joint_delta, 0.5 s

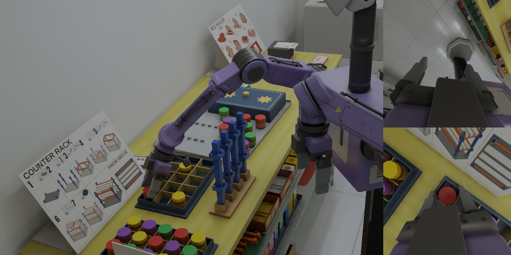R joints 124 -13 -7 76 41 -24 -21, 696 -182 59, 49 6 -87, 14 -99 0, 56. L joints 169 71 52 120 7 -145 105, 332 302 347, 0 0 -100, -1 -100 0, 94. Torso joints 739. Base. Camera 739 1169 1035, -14 -86 -49, -97 21 -11

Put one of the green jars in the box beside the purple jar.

R574512503545496456506503 L501500500501501500501500 B500500500
